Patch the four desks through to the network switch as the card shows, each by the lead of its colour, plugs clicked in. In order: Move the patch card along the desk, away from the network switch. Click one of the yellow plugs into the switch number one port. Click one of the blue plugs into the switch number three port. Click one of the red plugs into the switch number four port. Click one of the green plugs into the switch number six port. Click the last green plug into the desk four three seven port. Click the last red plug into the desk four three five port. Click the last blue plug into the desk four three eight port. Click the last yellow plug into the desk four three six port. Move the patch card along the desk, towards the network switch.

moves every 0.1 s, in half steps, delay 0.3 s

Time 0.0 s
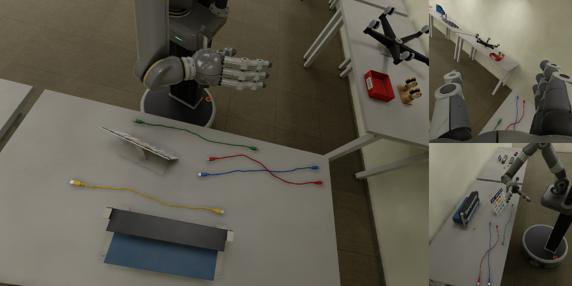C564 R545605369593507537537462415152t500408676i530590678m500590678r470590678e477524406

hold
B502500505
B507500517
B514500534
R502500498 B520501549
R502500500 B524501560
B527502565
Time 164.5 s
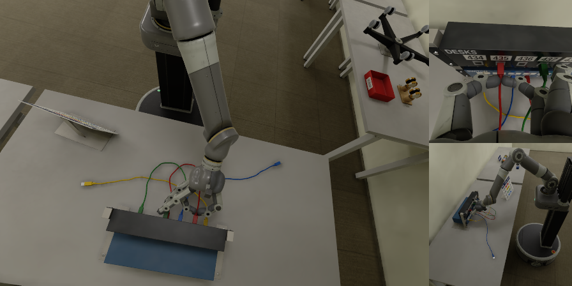C564 R517668262484567428402498521001t500487658i530611668m500511661r470603672e491545362

Rt500488500i500509492m500513501r500517487
Rm500509502r500509493
R500494502t500496500r500503497
R502484508500498500500t500499500
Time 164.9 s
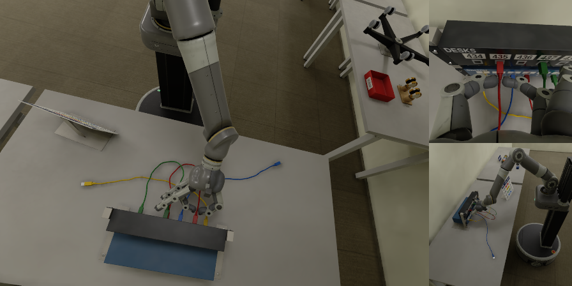C564 R517669263484568428402498521006t500483657i530620661m500513658r470617664e491545362

R509474515500494500500
R521470523500486500500e485472521
R532472528500478500500
R538476532500472500500t500501500
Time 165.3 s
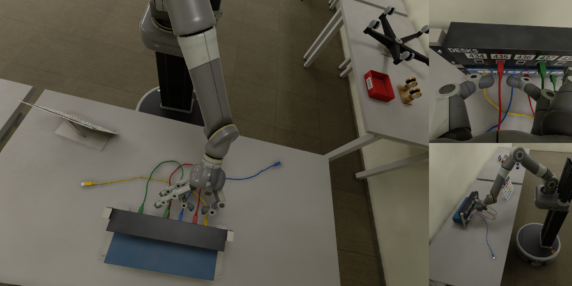C564 R518667264484568428402499520023t500475657i530624657m500522660r470624657e490544363

R544480533500466500500
R546486533500464498500
R546490531500464498500
R546494529500464500500
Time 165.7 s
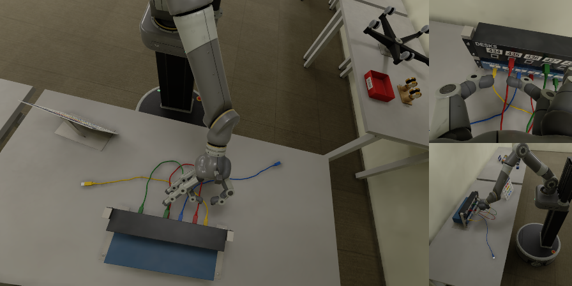C564 R526660271498567426400498501023t500476658i530624657m500522660r470624657e487537368

R548496529500464500500
R548496529502462498500
R548496529502462498500
R548500529500464498500
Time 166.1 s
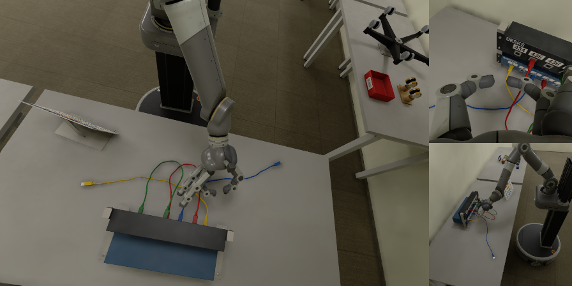C564 R535658277515567428403498478022t500476658i530624657m500522660r470625657e482534371

R552504531500464498500
R552508531500462500500
R554512531500462500500
R558518531500464498500
